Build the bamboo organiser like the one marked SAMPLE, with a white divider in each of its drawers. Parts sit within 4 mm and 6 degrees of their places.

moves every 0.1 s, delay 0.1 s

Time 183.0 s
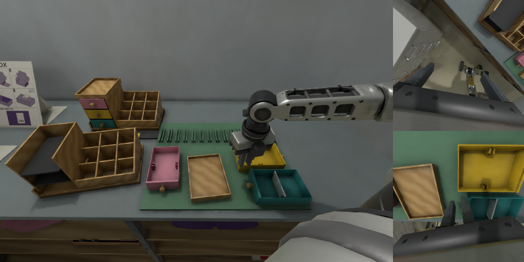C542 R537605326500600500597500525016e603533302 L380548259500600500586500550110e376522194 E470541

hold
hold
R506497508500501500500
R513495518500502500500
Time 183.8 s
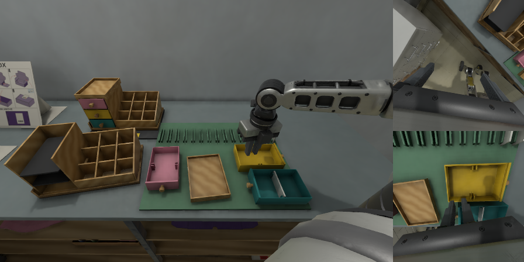C542 R547601340500600500598500519019e605532299 L380548260500600500586500550110e375522194 E470541

R530491546500508500500
R529495547500507499500
R529501547500507499500
R529508544500506500500
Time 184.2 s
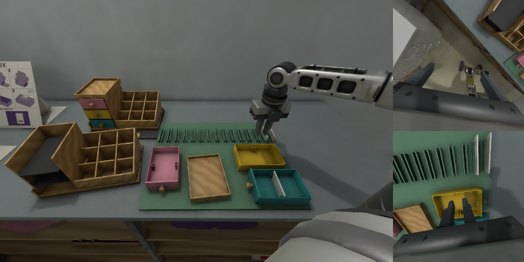C542 R560598360500600499600500508019e601532304 L380548260500600500586500550110e375522194 E470541

R526513538501504500500
R521516531501503499500e484502517
R515515522e486501513
R510510515501501500500
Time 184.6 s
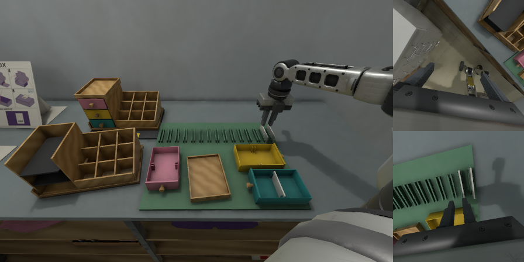C542 R570604376500600499600500502019e594533311 L380548260500600500586500550110e375522194 E470541

R505506507
hold
hold
hold
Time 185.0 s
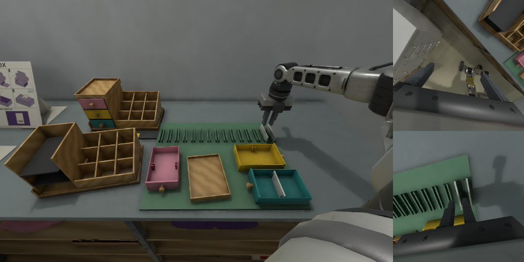C542 R572606378500600500600500501019e593533312 L380548260500600500586500550110e375522194 E470541

hold
R500508499
R500516498
R500521498
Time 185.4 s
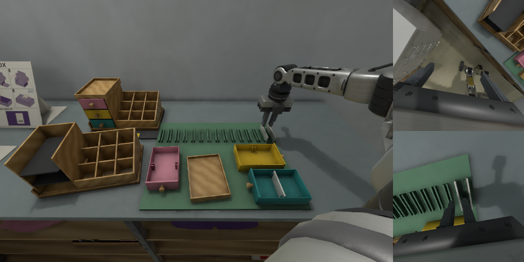C542 R572609378500600500600500501019e593534312 L380548260500600500586500550110e375522194 E470541

R500522499
R500520500
R500516500
R500509500
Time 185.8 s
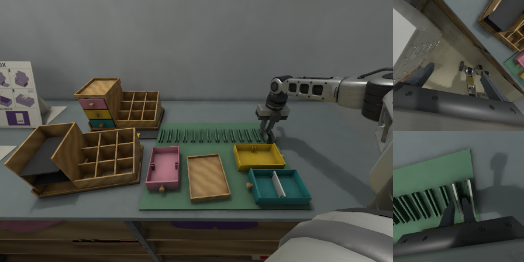C542 R572618378500600500600500501019e591537313 L380548260500600500586500550110e375522194 E470541

hold
hold
R500499500500500500481
hold
hold
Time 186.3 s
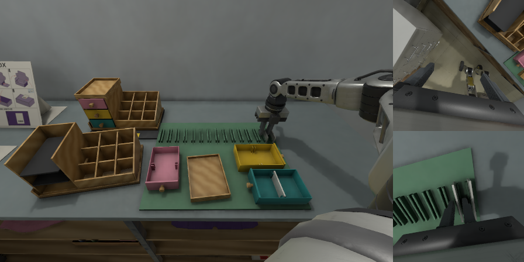C542 R572618378500600500600500501004e591537313 L380548260500600500586500550110e375522194 E470541

hold
R500499500
R500492500
R500483500
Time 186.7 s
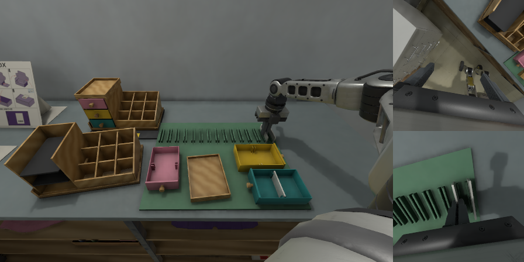C542 R572618378500600500600500501003e591537313 L380548260500600500586500550110e375522194 E470541

R500475500
R500470500
R500474500
R500483500
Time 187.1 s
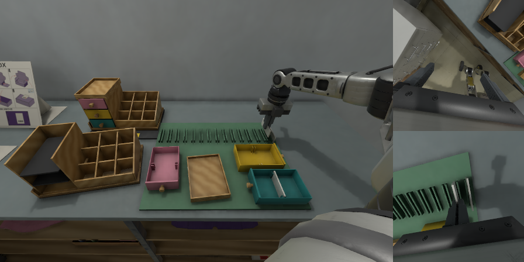C542 R572606378500600500600500501003e594534311 L380548260500600500586500550110e375522194 E470541

R500492500
hold
hold
R500500500
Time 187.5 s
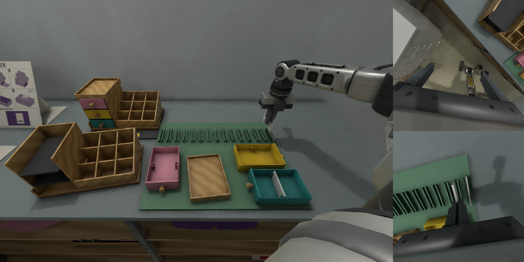C542 R572603378500600500600500501003e594533311 L380548260500600500586500550110e375522194 E470541

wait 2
R493498490
R485496478
R479493466
R476493456
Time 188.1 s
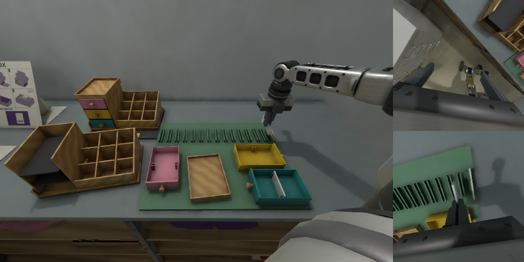C542 R568602371500600500600500501003e597533308 L380548260500600500586500550110e375522194 E470541

R475494450
R476495450
R481496458500500500500
R486498468
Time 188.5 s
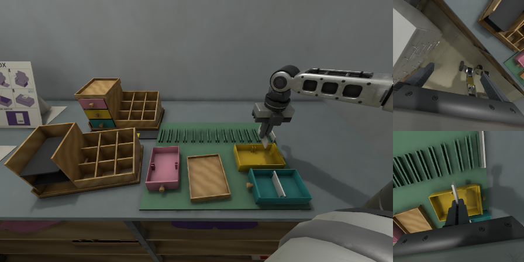C542 R557599349500600501600500501003e606532297 L380548260500600500586500550110e375522194 E470541

R491504481
R495510491
R498515497
R499515499
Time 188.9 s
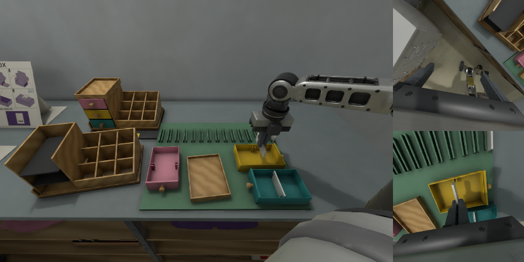C542 R554602343500600501600500501003e607532296 L380548260500600500586500550110e375522194 E470541

R500509500
hold
hold
hold
hold
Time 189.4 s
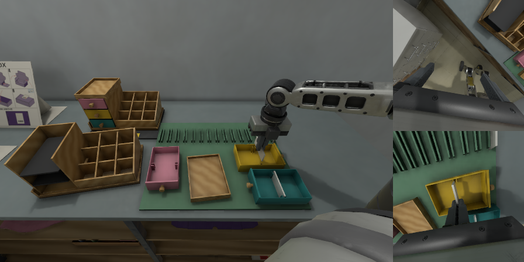C542 R554605343500600501600500501003e607532297 L380548260500600500586500550110e375522194 E470541

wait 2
R500504500
R500508500
R500509500
R500509500501499500500
R500513500
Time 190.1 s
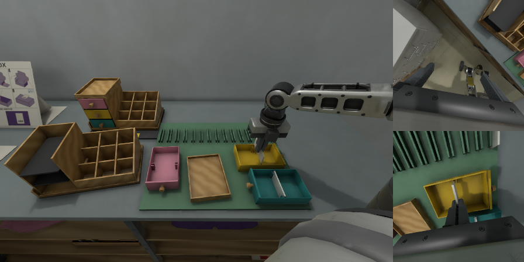C542 R554608343500600501600500501003e606533297 L380548260500600500586500550110e375522194 E470541

R500517500500500500500
R500519500
R500519500
R500511500
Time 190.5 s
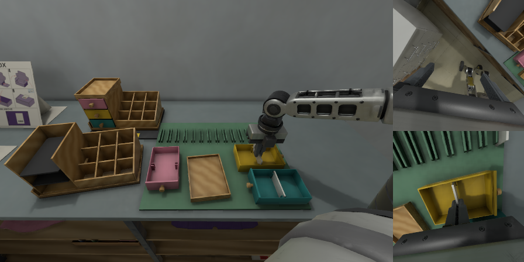C542 R554616343500600501600500502003e605534299 L380548260500600500586500550110e375522194 E470541

hold
hold
R500501500
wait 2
R500501500500500500513
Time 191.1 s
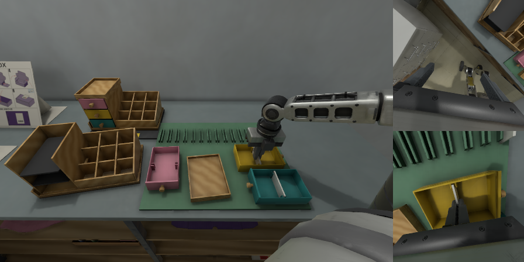C542 R554617343500600501600500502003e605534300 L380548260500600500586500550110e375522194 E470541

hold
hold
hold
R500494500
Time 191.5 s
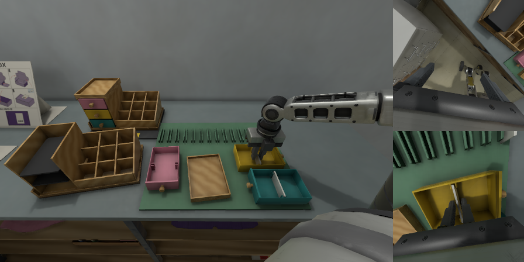C542 R554618343500600501600500502016e605534300 L380548260500600500586500550110e375522194 E470541

R500485500
R500477500
R500474500
R502477501
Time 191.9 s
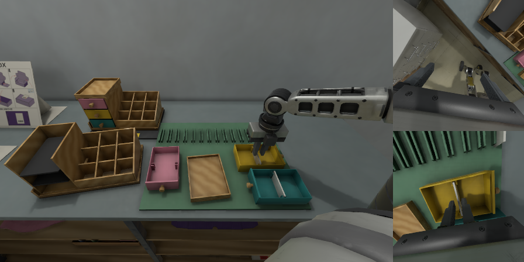C542 R554610343500600501600500502016e606533298 L380548260500600500586500550110e375522194 E470541

R504484504
R510490510
R518494519
R524495528500500500503
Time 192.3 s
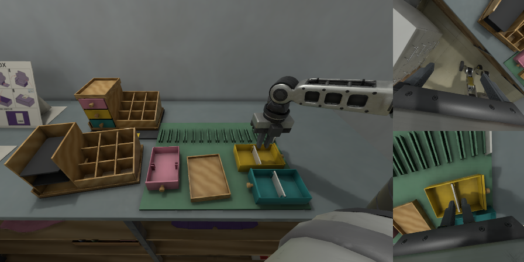C542 R557604346500600501600500502016e607532296 L380548260500600500586500550110e376522194 E470541

R529494536
R531494541
R529495543500500500500
R525501539
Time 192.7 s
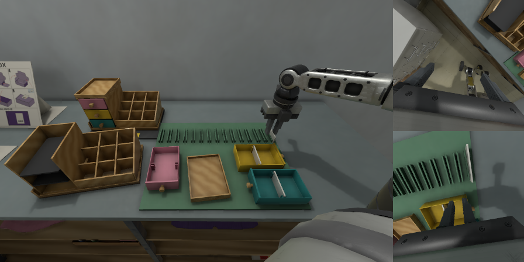C542 R571601365500600500600500502019e603533301 L380548260500600500586500550110e375522194 E470541

R521507534500501499500
R517510527500501499500
R512511520
R507509512
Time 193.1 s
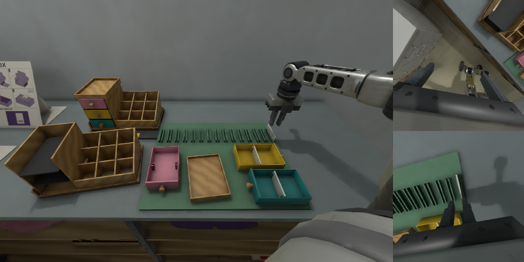C542 R578604376500600500600500501019e598535307 L380548260500600500586500550110e375522194 E470541

hold
hold
R500500500
hold
hold
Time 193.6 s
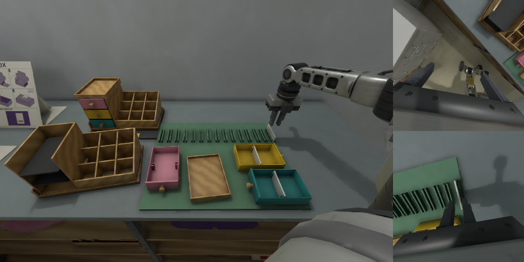C542 R580606378500600500600500501019e595536310 L380548260500600500586500550110e375522194 E470541

R500508500
R500516499e497501504
R500522499
R500522500
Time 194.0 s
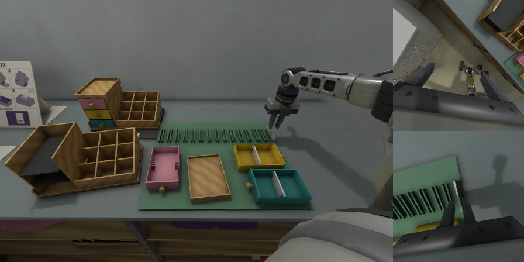C542 R580610378500600500600500501019e595536310 L380548260500600500586500550110e375522194 E470541

R500519500
R500515500
hold
R500502500
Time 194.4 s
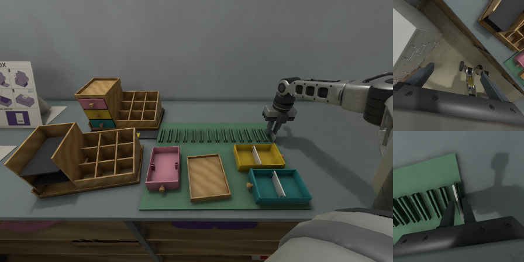C542 R580618378500600500600500501019e593539311 L380548260500600500586500550110e375522194 E470541

hold
R500500500499500500481
hold
R500500500
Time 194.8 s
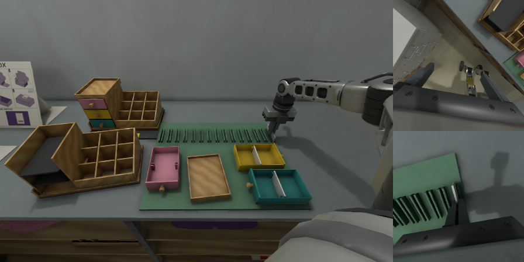C542 R580618378500600499600500501003e592539312 L380548260500600500586500550110e375522194 E470541

hold
R500496500
R500488500
R500479500
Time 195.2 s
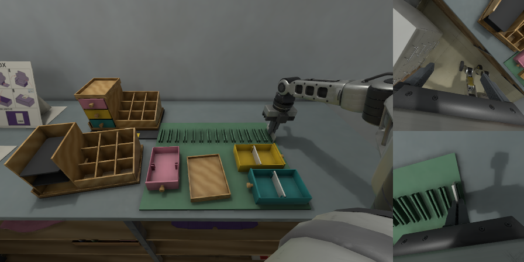C542 R580617378500600499600500501003e592539312 L380548260500600500586500550110e375522194 E470541

R500471500
R500471500
R500478500500500500500
R500487500
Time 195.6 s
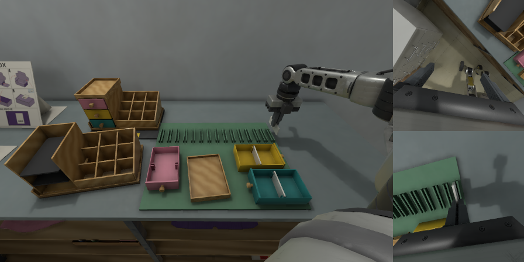C542 R580605378500600500600500501003e595535310 L380548260500600500586500550110e375522194 E470541

R500495500
hold
hold
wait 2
R489498496500498500500
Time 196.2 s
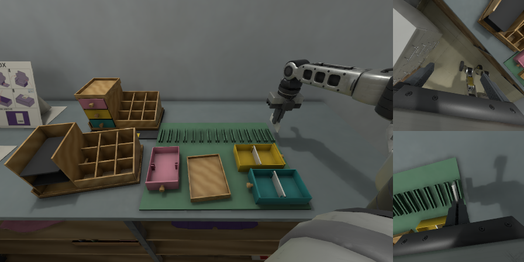C542 R580603378500600500600500501003e596535309 L380548260500600500586500550110e375522194 E470541

R476495491500496500500
R463493486500492500500
R452493482500489500500
R445493479500484500500e496496505
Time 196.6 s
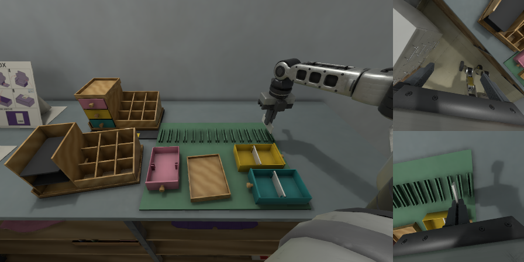C542 R567601373500600500599500510003e596534309 L380548260500600500586500550110e375522194 E470541

R441494477500480500500
R439493476500476500500
R439493475499473500500
R440491476499471501500
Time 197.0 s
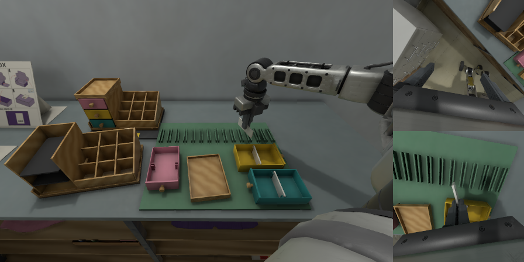C542 R538597362501600500589499546003e591533314 L380548260500600500586500550110e375522194 E470541

R440490477499469501500e475496518
R440488477500468500500
R440488477500468500500
R440491477500469500500
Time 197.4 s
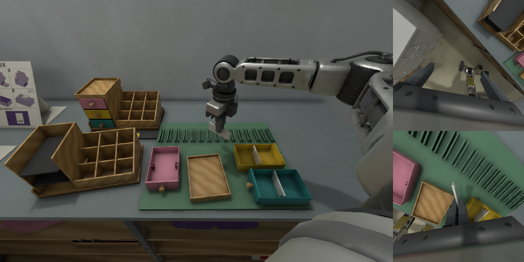C542 R512592351501600500557499582003e577532322 L380548260500600500586500550110e375522194 E470541

R440494477500470500500
R439499476499471501500e451498515
R441506476499473501500
R447513478500477500500
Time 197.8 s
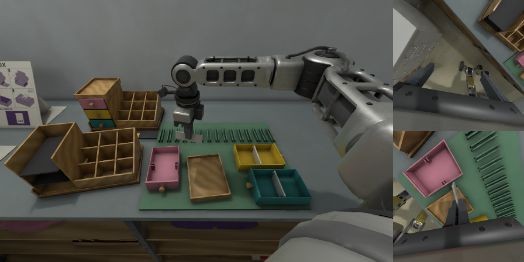C542 R488591342500600500520500598003e561532327 L380547260500600500586500550110e375521194 E470541

R454518481500482500500
R467520486500488501500
R480519492501493501500
R491518496500497501500
